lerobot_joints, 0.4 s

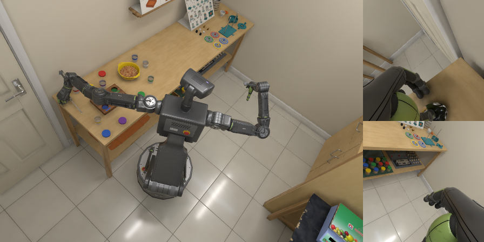R joints 10 84 38 116 90 -102 23, 342 -433 295, 0 0 -100, 100 0 0, 96, tips 15 -12 123, 21 106 124, 4 106 125, -13 107 122, -28 104 102. L joints 104 98 -122 41 71 -80 97, 90 841 16, 10 -6 -99, 85 -52 11, 28, tips 15 -25 124, 24 -67 125, 6 -68 125, -10 -40 66, -21 -39 59. Torso joints 338. Base. Camera -856 83 1551, 55 -6 -83, 17 -97 18
{"right_j1.pos": 10.1, "right_j2.pos": 84.2, "right_j3.pos": 37.9, "right_j4.pos": 115.7, "right_j5.pos": 90.0, "right_j6.pos": -102.0, "right_j7.pos": 22.6, "right_grip.pos": 100, "right_thumb_x.pos": 14.9, "right_thumb_y.pos": -12.1, "right_thumb_z.pos": 123.1, "right_index_x.pos": 21.1, "right_index_y.pos": 105.7, "right_index_z.pos": 124.2, "right_middle_x.pos": 3.9, "right_middle_y.pos": 106.3, "right_middle_z.pos": 125.3, "right_ring_x.pos": -12.6, "right_ring_y.pos": 106.7, "right_ring_z.pos": 121.6, "right_little_x.pos": -28.2, "right_little_y.pos": 104.4, "right_little_z.pos": 102.2, "left_j1.pos": 104.4, "left_j2.pos": 97.9, "left_j3.pos": -121.6, "left_j4.pos": 41.0, "left_j5.pos": 70.9, "left_j6.pos": -79.6, "left_j7.pos": 97.3, "left_grip.pos": 29, "left_thumb_x.pos": 15.1, "left_thumb_y.pos": -24.6, "left_thumb_z.pos": 124.2, "left_index_x.pos": 23.8, "left_index_y.pos": -67.1, "left_index_z.pos": 124.6, "left_middle_x.pos": 6.5, "left_middle_y.pos": -67.7, "left_middle_z.pos": 124.8, "left_ring_x.pos": -9.6, "left_ring_y.pos": -39.8, "left_ring_z.pos": 65.7, "left_little_x.pos": -21.5, "left_little_y.pos": -39.3, "left_little_z.pos": 59.2, "t1.pos": 338.0, "forward.pos": 0.0, "left.pos": 0.0, "turn_left.pos": 0.0}

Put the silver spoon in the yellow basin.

{"right_j1.pos": 10.1, "right_j2.pos": 84.1, "right_j3.pos": 38.0, "right_j4.pos": 115.5, "right_j5.pos": 90.0, "right_j6.pos": -102.2, "right_j7.pos": 22.4, "right_grip.pos": 100, "right_thumb_x.pos": 14.9, "right_thumb_y.pos": -12.0, "right_thumb_z.pos": 123.1, "right_index_x.pos": 21.1, "right_index_y.pos": 105.6, "right_index_z.pos": 124.3, "right_middle_x.pos": 3.9, "right_middle_y.pos": 106.3, "right_middle_z.pos": 125.3, "right_ring_x.pos": -12.6, "right_ring_y.pos": 106.7, "right_ring_z.pos": 121.6, "right_little_x.pos": -28.2, "right_little_y.pos": 104.3, "right_little_z.pos": 102.2, "left_j1.pos": 104.0, "left_j2.pos": 99.1, "left_j3.pos": -117.7, "left_j4.pos": 44.7, "left_j5.pos": 68.0, "left_j6.pos": -82.4, "left_j7.pos": 98.9, "left_grip.pos": 18, "left_thumb_x.pos": 15.1, "left_thumb_y.pos": -31.1, "left_thumb_z.pos": 124.4, "left_index_x.pos": 23.8, "left_index_y.pos": -62.7, "left_index_z.pos": 125.2, "left_middle_x.pos": 6.5, "left_middle_y.pos": -60.8, "left_middle_z.pos": 125.4, "left_ring_x.pos": -9.6, "left_ring_y.pos": -39.9, "left_ring_z.pos": 65.0, "left_little_x.pos": -21.2, "left_little_y.pos": -39.4, "left_little_z.pos": 59.1, "t1.pos": 337.7, "forward.pos": 0.1, "left.pos": 0.0, "turn_left.pos": 0.0}
